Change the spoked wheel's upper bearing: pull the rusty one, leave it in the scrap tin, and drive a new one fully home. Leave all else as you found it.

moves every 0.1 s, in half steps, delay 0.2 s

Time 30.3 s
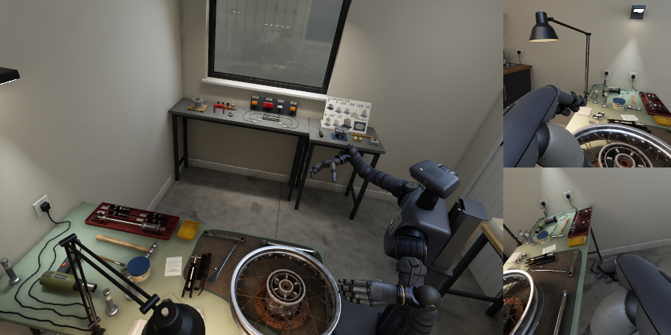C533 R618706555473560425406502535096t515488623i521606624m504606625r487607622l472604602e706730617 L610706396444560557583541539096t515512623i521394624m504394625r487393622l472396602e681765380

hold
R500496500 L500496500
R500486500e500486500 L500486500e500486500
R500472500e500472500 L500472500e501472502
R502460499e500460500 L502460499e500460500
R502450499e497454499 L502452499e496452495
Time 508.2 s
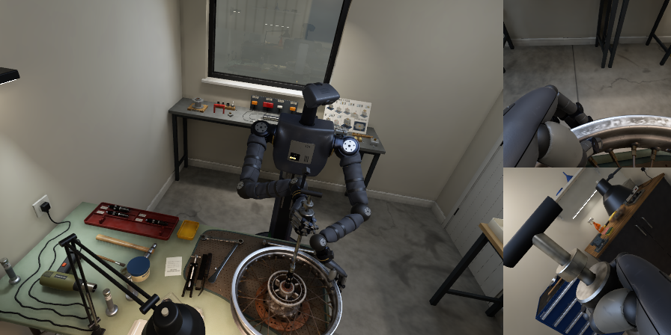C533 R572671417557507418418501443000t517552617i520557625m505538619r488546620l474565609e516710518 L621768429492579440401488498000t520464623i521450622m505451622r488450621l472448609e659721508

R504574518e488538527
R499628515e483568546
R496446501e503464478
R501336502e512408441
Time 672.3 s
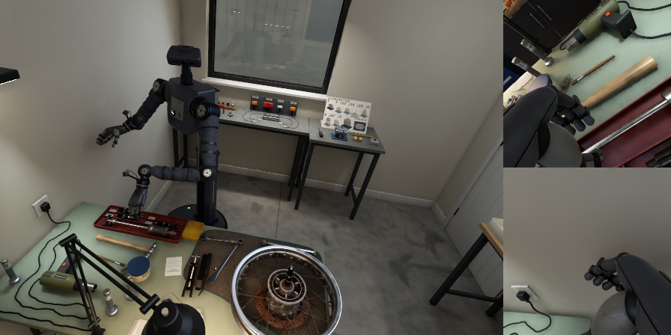C533 R319707590481557420403500523078t515500624i521593626m504593625r488594622l472595607e326718687 L377763519500600500516500599030t515476624i521431625m504430625r487429622l472428609e462719557

L491498503
L496498501i500496501m500498501
hold
hold
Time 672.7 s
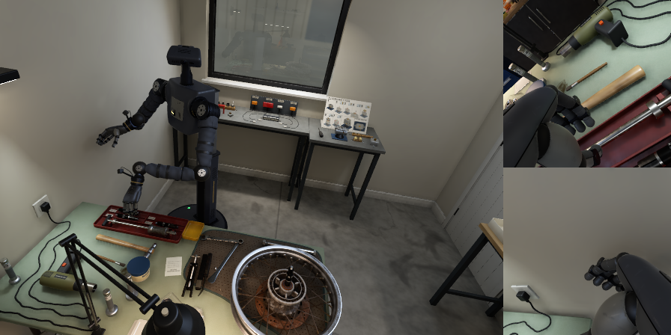C533 R319707590481557420403500523078t515500624i521593626m504593625r488594622l472595607e326718687 L372762521500600500516500599027t515474624i521431625m504431625r487429622l472428609e456719558

L499506498r500502500l500502500
L499514496t500495499i500503499m500502499
L496524493t500499501i500502500m500502500l500501500
L492532490t500495499i500503499m500502499
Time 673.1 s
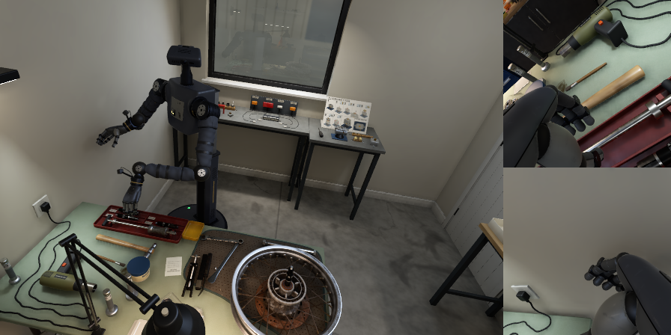C533 R319707590481557420403500523078t515500624i521593626m504593625r488594622l472595607e326718687 L371762521500600500516500599031t515476624i521430625m504430626r487430622l472428609e456719558

L489540487501498502500t501489498i500506499m500503499
L489546485t500501500i500500501m500500501e486500503
L492546488i500498501m500499501
L495542491
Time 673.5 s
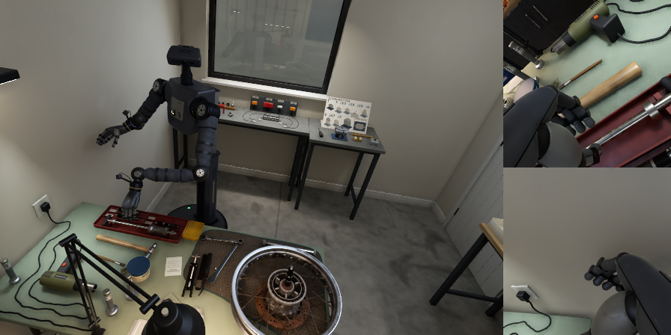C533 R319707590481557420403500523078t515500624i521593626m504593625r488594622l472595607e326718687 L369771518500600501516499599019t516468623i521435624m504433624r487431622l473429609e454720559

L496538495
L497534499
L500528500
L502520499
